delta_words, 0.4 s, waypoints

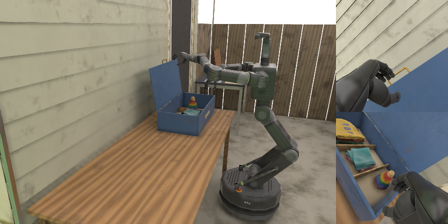R 407 569 2417, -6 100 0, -99 -6 -12, 48, tips 15 15 125, 21 78 126, 4 79 126, -12 79 122, -27 82 109. L 74 289 2223, -74 61 28, 57 79 -21, 40, tips 15 -21 124, 21 -75 125, 4 -77 125, -12 -76 122, -27 -78 109. Base. Camera 1572, 0 31 95, 100 -1 0

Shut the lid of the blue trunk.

R right 58 down 3 away 19 tipnear 2 ccw 9 tipleft 5 close 1t500500500i500500500m500500500r500500500l500500500 L left 25 up 7 away 13 tipleft 1 close 3t500499500i500503500m499501500r500503500l500503500 B500500500
